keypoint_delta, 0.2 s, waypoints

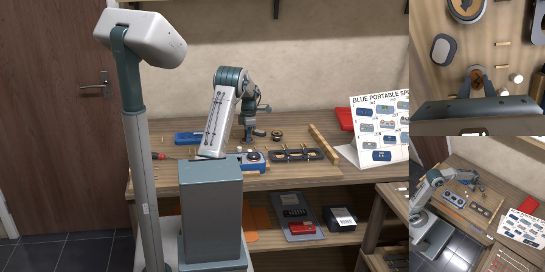R 180 776 1348, 0 100 0, 8 0 -100, 27. Base. Camera 820, -1 49 87, 100 2 0

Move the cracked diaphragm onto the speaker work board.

R501500499498500515500500487
